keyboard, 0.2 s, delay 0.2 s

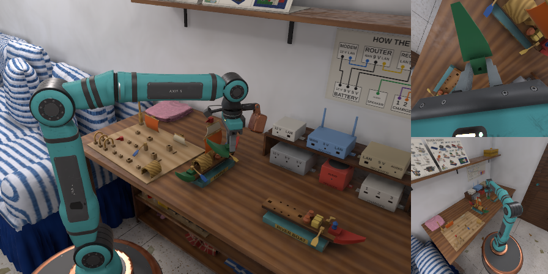R 88 603 1033, 0 100 1, -20 -1 98, 28. Base. Camera 1609, 0 48 88, 100 1 0

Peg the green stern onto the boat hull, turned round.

> d31 f16 s24 e12 x28
